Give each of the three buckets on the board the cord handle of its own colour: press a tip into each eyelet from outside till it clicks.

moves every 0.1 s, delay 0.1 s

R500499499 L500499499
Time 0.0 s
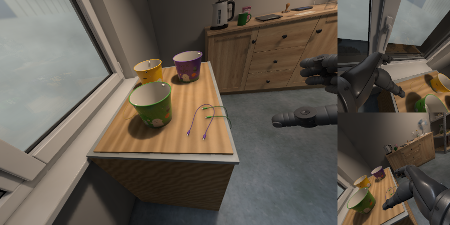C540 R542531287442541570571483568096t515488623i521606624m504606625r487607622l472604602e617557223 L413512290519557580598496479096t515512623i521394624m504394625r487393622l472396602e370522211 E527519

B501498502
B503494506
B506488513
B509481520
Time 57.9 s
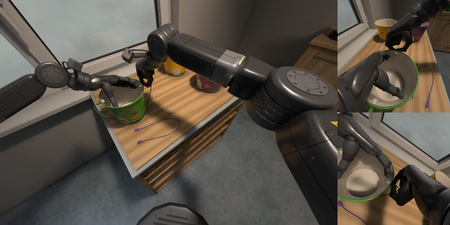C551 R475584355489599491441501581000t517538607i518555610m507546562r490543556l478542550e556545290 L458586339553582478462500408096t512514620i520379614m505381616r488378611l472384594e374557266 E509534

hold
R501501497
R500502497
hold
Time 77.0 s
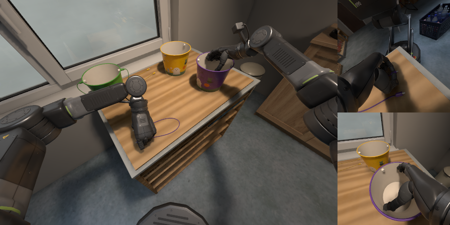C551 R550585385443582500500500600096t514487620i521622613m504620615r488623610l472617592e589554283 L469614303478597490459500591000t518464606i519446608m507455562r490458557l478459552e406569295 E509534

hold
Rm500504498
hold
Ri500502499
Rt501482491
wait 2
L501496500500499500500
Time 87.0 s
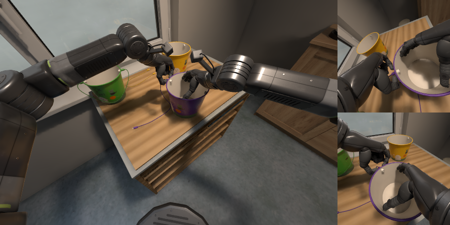C551 R514586346443582507511500599096t515487621i520622613m505620615r488622611l472616593e605549274 L499584360514599491450500413010t517472606i518436608m507457569r490459559l478460554e414547301 E509534

Lm500500505r500501505l501501504
Lr500500504l501501504
Lr500500502
Lr500500502
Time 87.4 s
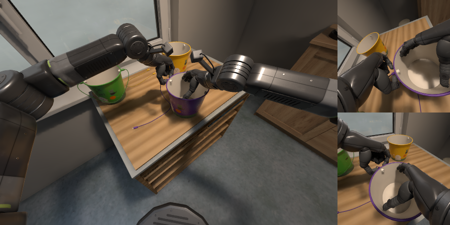C551 R514586346443582507511500599096t515487621i520622613m505620615r488622611l472616593e605549274 L499584360514599491450500413010t517471606i518435608m507457574r490460565l479461559e414547301 E509534

Lm500500501
L500498499
L499494500
L497487501
L494482501500502500500
L490481500501506501500e497491498
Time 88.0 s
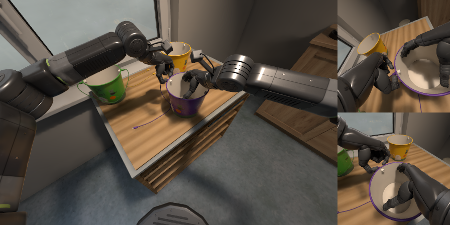C551 R514586346443582507511500599096t515487621i520622613m505620615r489622611l472616593e605549274 L498581361514599491450500413010t517471606i518435608m507457574r490460566l479461559e413545301 E509534

R500503499500497500500 L487485496502513502500
R501503498500492500500e502499499 L485495491503521503500
R501502498500485500500 L485505485504527504500
R502501498500478499500 L486511481506530505500
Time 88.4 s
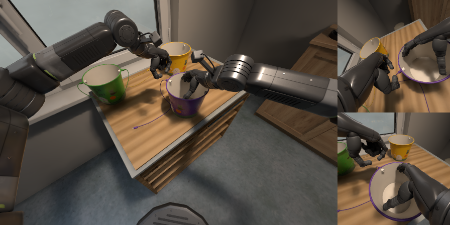C551 R514586346442582503505500600096t515487621i520622613m505620615r489622611l472616593e606548273 L493577359509599492433500426010t517471606i518435608m507457574r490460566l479461559e409545299 E509534

R503501498500471500500 L486513479507531505500
R503500498500467500500 L486514478508532505500e487510493
R503500498500466500500 L486514479509532505500
R503500497500465501500 L486514478509533503500
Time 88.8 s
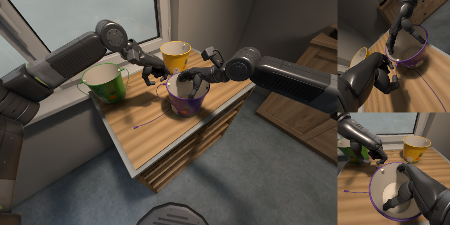C551 R515586344447582481467500594096t514487621i520622613m505620615r488623610l472616593e603553275 L487582351501600501408501461010t517471606i518435608m507457574r490460566l479461559e403550296 E509534

R503500498500465501500 L485514479506532502500
R503500498500465501500 L484514479503532501500
R502500498500466501500 L485514480500533501500
R503501499500469501500 L485515481496533501500
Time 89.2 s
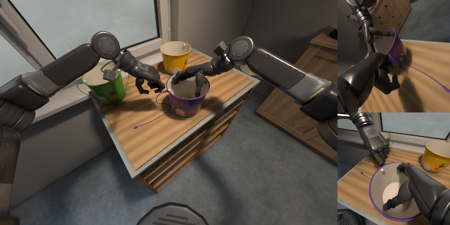C551 R517586343461582458428501569096t513487621i520622613m505620615r488623610l472616593e591558282 L481588343500600509400500504010t517471606i518435608m507457574r490460566l479461559e400555293 E509534

R503501499500474501500 L486514481493533502500e511506507
R502502498501482501500 L487514481491531504500e517503510
R502502498501489501500 L487513482490531506500e521502512
R502502498500495500500 L488513482489531507500
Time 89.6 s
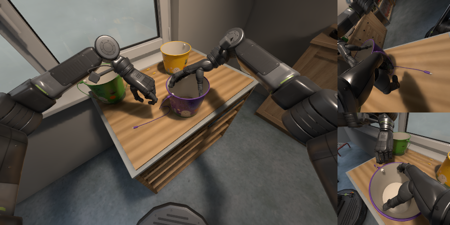C551 R518586343475582449410500544096t515487621i520622613m505620615r488622611l472616593e578556287 L475595336499600499412499547010t517471606i518435608m507457574r490460566l479461559e405558296 E509534

L488514482490531508500
L488514482492531509500
L489515482494530508500e518495509
L490516484495526507500e514489507
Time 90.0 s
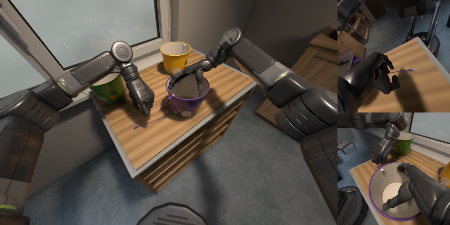C551 R518586343476582448409500541096t515487621i521622613m505620615r489622611l472616593e577556287 L469600328486599490440500580010t517471606i518435608m507457574r490460566l479461559e412558300 E509534

L493515488497519505500e510489505
L495513492498511503500e507497503
L498509496499505502500
L500505498500502501500
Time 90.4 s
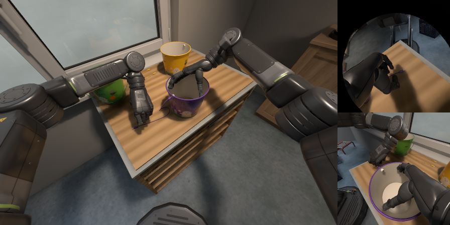C551 R518586343476582448409500541096t515487621i521622613m505620615r489622611l472616593e576556287 L466607324479597490460500592010t517471606i518435608m507457574r490460566l479461559e415556301 E509534

L501501499
hold
hold
L499501497500499500500
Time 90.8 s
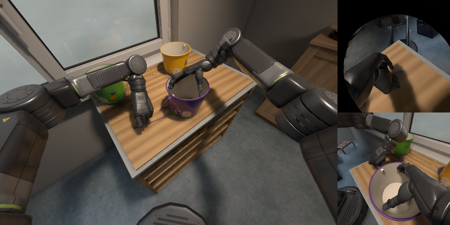C551 R518586343476582448409500541096t515487621i521622613m505620615r489622611l472616593e576556287 L466608324478597491461500592010t517471606i518435608m507457574r490460566l479461559e415556301 E509534

L497503495
L495507492500499500500
L494510492
L494512493500499500500
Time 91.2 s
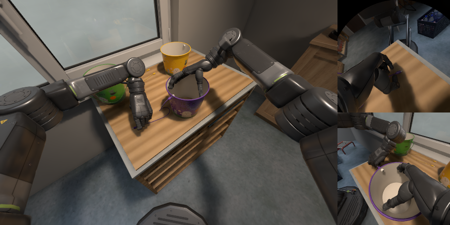C551 R518586343476582448409500541096t515487621i521622613m505620615r489622611l472616593e576556287 L464610322478597490460500592010t517471606i518435608m507457574r490460566l479461559e412558300 E509534

L497512495
L499509497
L500505499
hold
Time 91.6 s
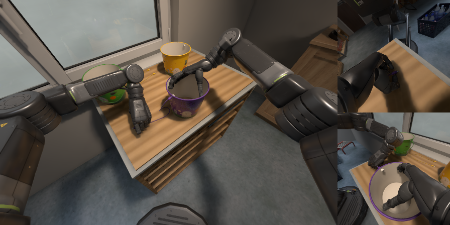C551 R518586343476582448409500541096t515487621i521622613m505620615r489622611l472616593e576556287 L463615321478597490459500591010t517471606i518435608m507457574r490460566l479461559e411560299 E509534

L501500499
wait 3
Rt500495498i500494504m499496504r499493506l500496504 Lt500495500i500505500
Rt500510502i500487506m499492504
Rt502528505i500480508m499488505 Li500505500
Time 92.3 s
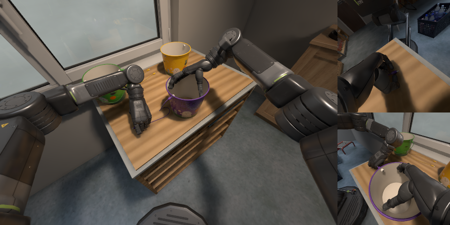C551 R518587343476582448409500541096t516486620i521619615m505618617r488620614l473614595e576556287 L463615321478597490459500591006t517468607i518437608m507457574r490460566l479461559e411560299 E509534

Rt502533505i500481506m500489503r500497502 Li501505500
Rt502527501i500485504m500491503r500497502l500498502 L500499499t500499500i501505500
Rt498467492i501513497m500506501 Lt500498500i501505500
Rt498464494i501512499m500505502r500495503l500496503 Lt500497500i500505500
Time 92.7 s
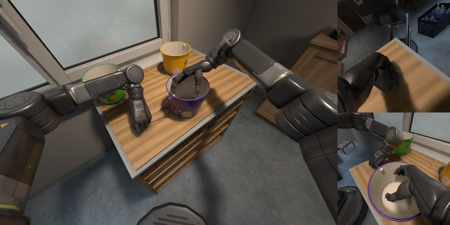C551 R518587343476582448409500541067t517519626i521597623m504605622r488614618l472611598e577556287 L463615321478597490459500591000t518465607i519444608m507457574r490460566l479461559e411560299 E509534

Rt498474497i500505501m500502502r500495503l499496503 Lt500500499i500501499
Rt500495500i500499502m500496503r500495503l500495503 Lt501491494i502509494m500500498r500500499l500500499
Rt500502501i500497502l500497502 L500499499t502482488i504517487m500500497r500500497l501500497
Rt500519504i500490503m500494501 Lt503478485i504521484m500500497
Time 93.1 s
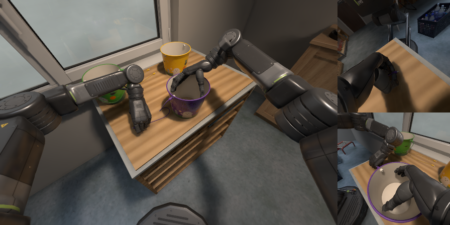C551 R518587343476582448409500541096t515485622i521609623m504608624r488608621l472605601e577556287 L463615321478597490459500591000t518464605i520446607m507457573r490460565l478461559e411560299 E509534

R500496498t500501500i500498501m500499500 Lm500500497r500500497l501499497
R500491498 Lt503478486i505522484m500500497r500500497
R500483498500504500500t500492498 Li505522483m500500497l500500498
R500478498500510500500 Lm500500497r500500497l500500498
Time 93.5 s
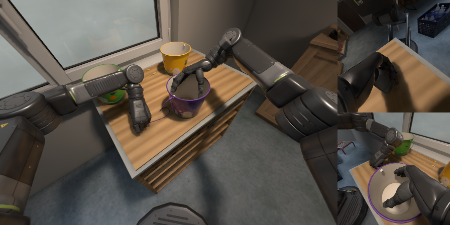C551 R518585343476582448409500542096t515489623i521606624m504606625r488607621l472605602e577555287 L463615321478597490459500591000t518463605i519446608m507456569r490460561l479460555e411560299 E509534

R500477499500518500500
R499479499500525500500 Li505522481m500500497r500499497l500499498
R499485498500530500500e542497483
R498492498500532500500e540494481 Lm500500497l500499498
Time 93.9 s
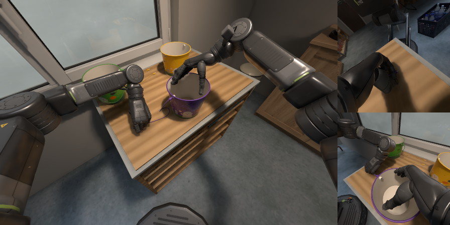C551 R517577343463582456424501565096t515487623i521607624m504607625r488607621l472605602e592554281 L463615321478597490459500591000t518463605i519446609m507456566r490459558l478460553e411560299 E509534

R498497499500533500500 Li505522481m500499498r500499499
R497499500500534500500
R497499500500535500500
R497499500500534500500 Lm500499499r499499499l500499500
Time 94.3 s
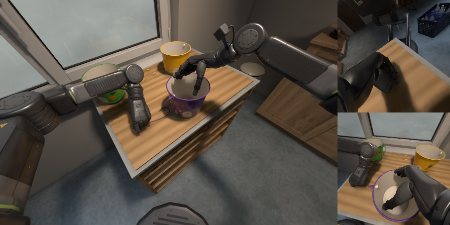C551 R515576344448582477460501592096t515487623i521607624m504607625r488607621l472605602e604548274 L463614321478597490459500591000t518463605i519446609m507456563r490458557l478459551e410560299 E509534

R498499501500533501500
R498499501500534501500
R498499502500535500500
R498498502500534500500
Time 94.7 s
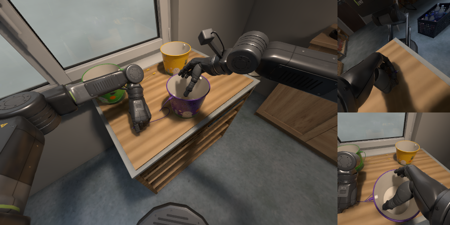C551 R514576346443582503505500600096t515487623i521607624m504607625r488607621l472605602e604540273 L463615321478597490459500591000t518463605i519446609m507455563r489458556l478458551e411560299 E509534

R499499503500534500500e479488512
R499499502500534500500
R499498502500534500500
R499499502500535500500
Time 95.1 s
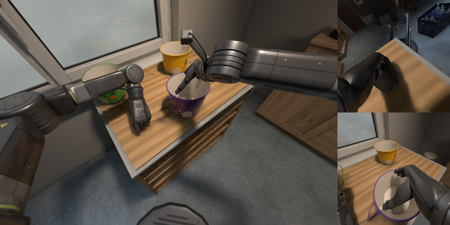C551 R514575348450582528550500587096t515487623i521607624m504607625r488607621l472605602e595536278 L463615321478597490459500591000t518463605i519446609m507455562r489458556l478458551e411560299 E509534

R500500503500535500500e460493517
R500501502500535499500
R501504502499534499500 Li506522480r500499500
R501509501499532500500
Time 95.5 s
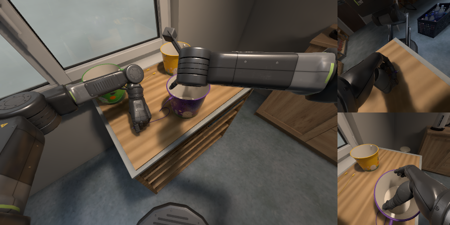C551 R515576350469581549584500554096t515487623i521607624m504607625r488607621l472605602e579534285 L463615321478597490459500591000t518463605i519446609m507455562r489458556l478458551e411560299 E509534

R502515501499528500500e463509510
R502520500500522500500e470511508
R501518499500513499500 Lt503479487
R501515499500506500500
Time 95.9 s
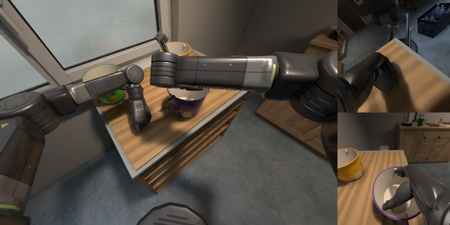C551 R516582351487582556598500522096t515487623i521607624m504607625r488607621l472605602e568538288 L463615321478597490459500591000t518462605i519446609m507455562r490457556l478458551e411560299 E509534

R501507500500502500500
R501503499
hold
hold
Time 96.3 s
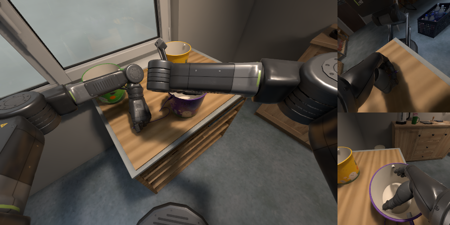C551 R516585351489582556598500519096t515487623i521607624m504607625r488607621l472605602e567539288 L463614321478597490459500591000t518463605i519446609m507455562r490457556l478458551e411560299 E509534

R501499499
hold
hold
R502499500 Lt503479488i506522479
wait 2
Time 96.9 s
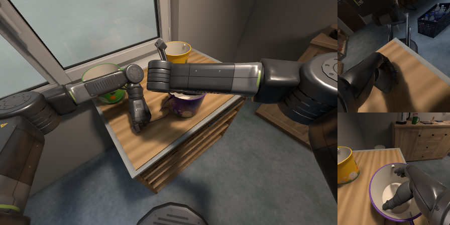C551 R516585351489582556598500519096t515487623i521607624m504607625r488607621l472605602e567539288 L463615321478597490459500591000t518463605i519446609m507455562r490457556l478458551e411560299 E509534

hold
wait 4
Rt500502501i500498501m500498501r500498500l500498501
Rt500496498i500503498m500504498r500503498l500503498
R501499499t500490495i500509495m500509495r500510495l500507495
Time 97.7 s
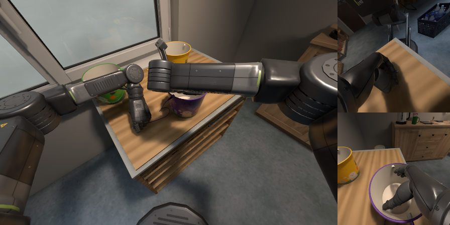C551 R516585351489582556598500519096t515488623i521606624m504606625r488606621l472604602e567539288 L463615321478597490459500591000t518463605i519446609m507455562r490457556l478458551e411560299 E509534

Rt500487493i500515491m500513492r500514492l500512491 Li506523478
Rt501486491i500515489m500513491r500514490l498513489
Rt504485491r500510492l498511490 Lt502480489
Rt502481488i500508494m500513492r499509493l497510490
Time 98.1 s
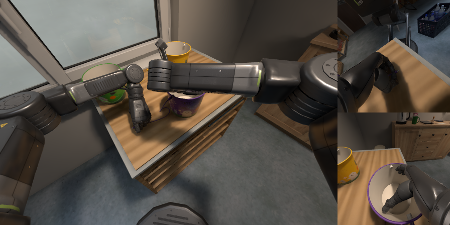C551 R516585351489582556598500519096t514485621i521619615m504616618r488619613l473614595e567539288 L463614321478597490459500591000t518463605i519446609m507455562r490457556l478458551e411560299 E509534

Rt498476485i500506496m500513492r499508495l497509491
Rt499473482i500506496m500513492r499508495l497509490
Rt500469479i501506497m500514493r499508495l497509490
Rt503466476i501506497m500514493r499508495l497509489
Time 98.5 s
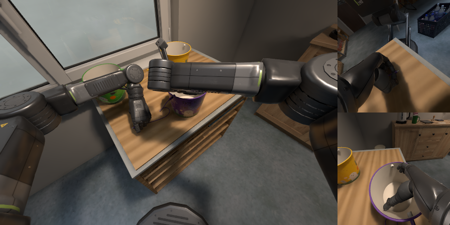C551 R516585351488582557598501519096t511488622i520622612m504619614r488623611l472617593e568539288 L463615321478597490459500591000t518463605i519446609m507455562r490457556l478458551e411560299 E509534

Rt504463472m501515492r499508495
Rt503463472i501507496m501515492l497510488
Rt502472482i501503498m500509496r499505497l498507492
R501501498t503484492i501499501m500503499r499503498l498505495
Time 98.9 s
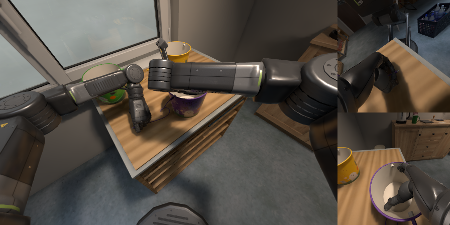C551 R516585351488582557598501519096t511488620i520622612m504620614r488624610l472617592e567539288 L463614321478597490459500591000t518463606i519446609m507455562r490457556l478458551e411560299 E509534

Rt504493497i500495503m500501500r500502499l499504496
Rt504498499i500493503m500499500 Li506523477
Ri500494503m501500500
Rt501493498i500500501m500501500 L501498499
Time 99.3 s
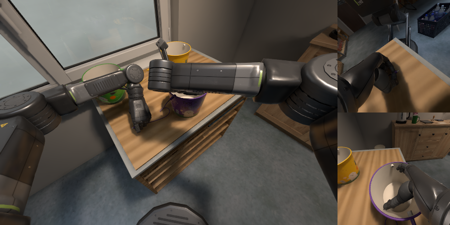C551 R516586351489582556598501519096t514489621i521617615m504620615r488624610l472617592e567539288 L463614321478597490459500591000t518463606i519446609m507455562r490457556l478458551e411560299 E509534

Rt501489496i500504499m500503500 L501495500500498500500
Rt501486494i500505497m500503499 L502491501500496500500
R500500499500497500500t501485494 L504488505501489500500
R500499499500494500500t501484493i500503498 L507487509501482500500t502482490i506521479r500500499
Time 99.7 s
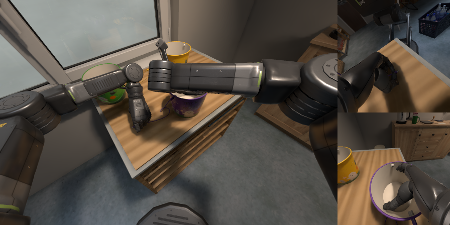C551 R516586351489582556598500519096t513488621i521620614m504621615r488624610l472617592e568539288 L463613321479597489456500590000t518463606i519447609m507455562r490457556l478458551e410559299 E509534

R500498498500486500500m500503499 L509487514501474499500t501486494i504518483m500500499r500499498l500500499
R500497497500478500500t502484492i500502499r499502499 L511489516501470499500t501491497i504515487m500500498e494496497
R501496497500472500500t503483492 L512489517501467499500t500492498i503513488m500500499e492495496
R500496496500469500500m500505498 L512489517501467500500t501489495i504515486e491496495
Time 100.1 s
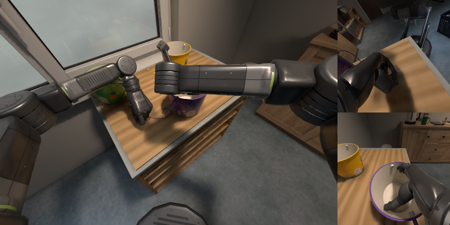C551 R516586350477582552591500540096t512487620i521622613m504620615r488623611l472617593e578538286 L467608327484597484427500568000t518464607i519447608m507455561r490456555l478458550e408557298 E509534

R500498496501467500500 L512489517501466499500t501486493i504517484m500500501r500500501e489498494
R500499496501467500500 L512489517501466499500t502483491i505519482e488497493
R501498497500467501500 L512487517501467499500t502481489i505520480m500500501l501500501e489495494
R501498496500467501500 L513485518502467500500t503478488i506522478
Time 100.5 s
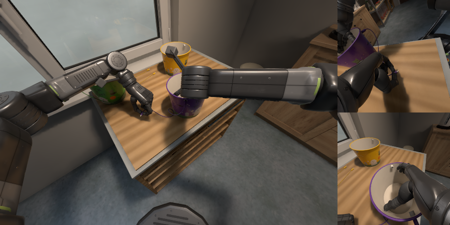C551 R514586349457582537565499576096t512487621i521622613m504620615r488623611l472616593e593539280 L472605334494598479404500527000t518464607i519447608m507455562r490456556l478458550e403556295 E509534

R502499496500466501500e529504484 L514483520502467500500
R502499496500466500500e524501485 L515481521502467500500t502478487
R502498497500467500500e518500488 L516479523501467500500
R502499497499468500500 L518476525501468500500
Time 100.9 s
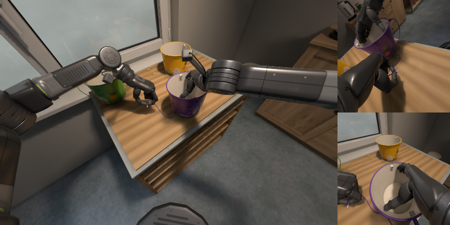C551 R514586347445582513523500597096t512487621i521622613m504620615r488623611l472616593e603540274 L478598343503598480402500482000t518463606i519447608m507455562r490456556l478458551e400552294 E509534

R503499498500471501500 L521474531501470500500
R502500499500475501500 L524472538502472501500
R502501499501482501500 L527476542501477501500t502481490i506521480e535481518
R501502498500489501500 L530481544501482500500t502480489i506522479e543485520
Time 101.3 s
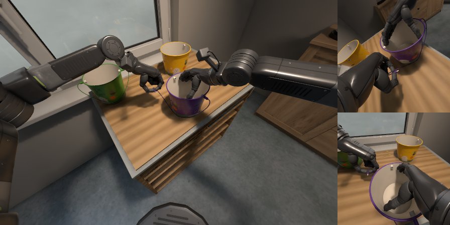C551 R515586346443582492486500599096t512487621i521622613m504620615r488623611l472616593e605543273 L487588356510598484417499445000t518463606i519447608m507455562r490456556l478458551e408545298 E509534

R501503498 L528489537501489500500t502479488i506522478e543492518
L523495525501494500500
R500501499500500499500 L514498513501497501500
L506500505
